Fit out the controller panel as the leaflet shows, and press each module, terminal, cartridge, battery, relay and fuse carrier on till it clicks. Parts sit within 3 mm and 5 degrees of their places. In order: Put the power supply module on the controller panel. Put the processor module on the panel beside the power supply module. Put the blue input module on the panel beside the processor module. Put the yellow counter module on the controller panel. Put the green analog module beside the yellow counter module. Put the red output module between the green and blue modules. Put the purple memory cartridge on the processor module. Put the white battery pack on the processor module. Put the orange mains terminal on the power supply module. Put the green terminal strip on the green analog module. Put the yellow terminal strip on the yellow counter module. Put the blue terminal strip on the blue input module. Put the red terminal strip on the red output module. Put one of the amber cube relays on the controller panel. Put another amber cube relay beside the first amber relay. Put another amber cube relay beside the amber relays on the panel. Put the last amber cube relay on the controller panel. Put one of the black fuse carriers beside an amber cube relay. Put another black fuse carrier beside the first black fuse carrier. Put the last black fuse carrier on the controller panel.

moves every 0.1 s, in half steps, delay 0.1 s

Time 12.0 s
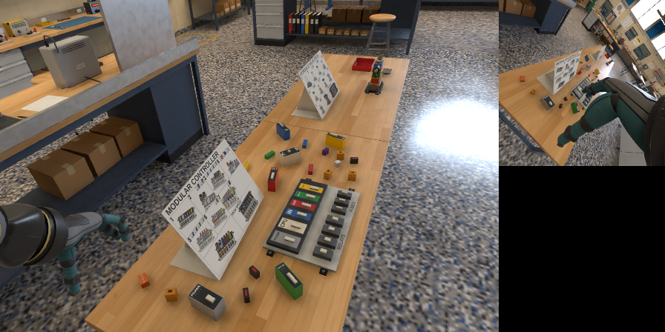C536 R437595321500600500528500596081t513490603i518589604m503590605e411582228

B499421558
B500420559
B500419560
B500418560
B499418561
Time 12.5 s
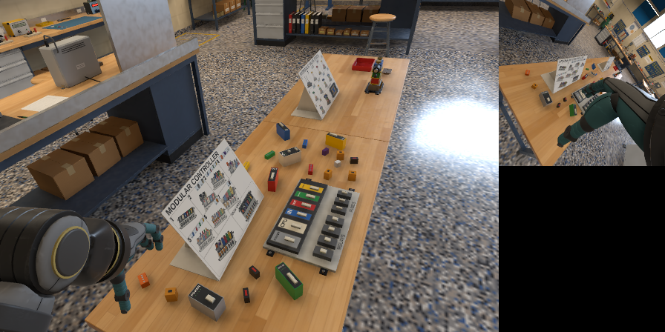C536 R453595316500600500510500599081t513490603i518589604m503590605e441582220

B500418561
B500418561
B500418560
B499418560
B499418560
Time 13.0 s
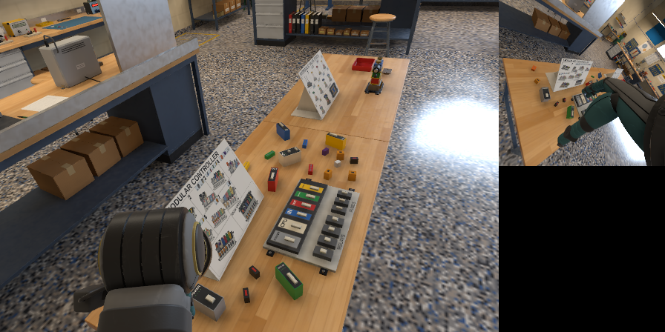C536 R473595313500600500489500599081t513490603i518589604m503590605e481582217

B500419560
B500420559
B500422558
B499423557
B499424556
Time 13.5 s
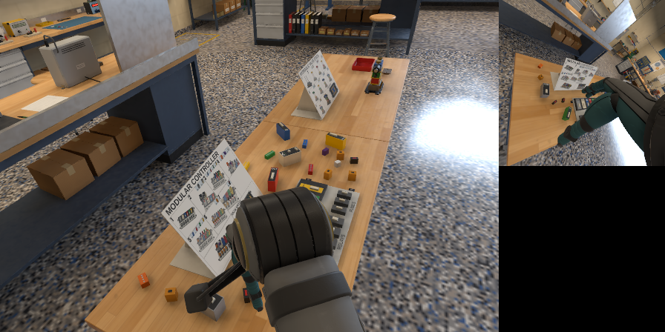C536 R493595315500600500467500594081t513490603i518589604m503590605e527582225

B499426555
B499428553
B499431551
B499433549
B500435548
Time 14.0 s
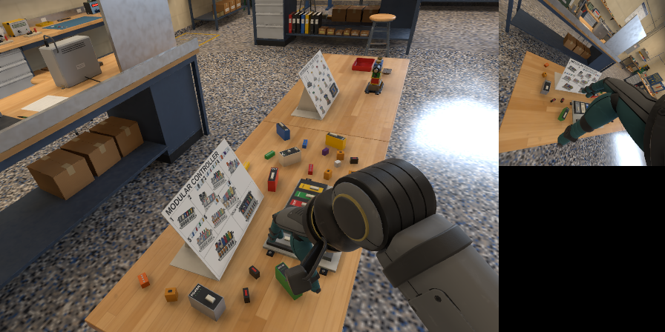C536 R509595320500600500450500587081t513490603i518589604m503590605e559582237

B499437546
B499440544
B499444542
B499447539
B499450537
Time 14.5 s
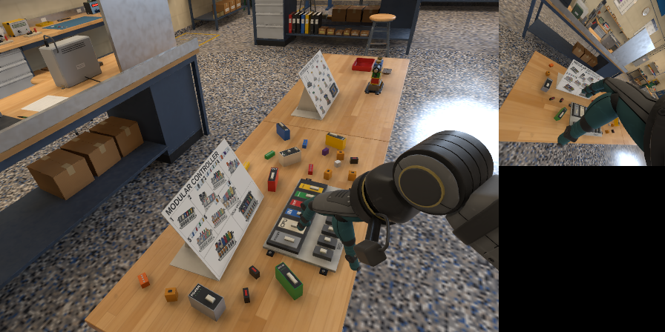C536 R521595326500600500438500579081t513490603i518589604m503590605e579582249

B499453534
B499457532
B498461529
B498465527
B499468523
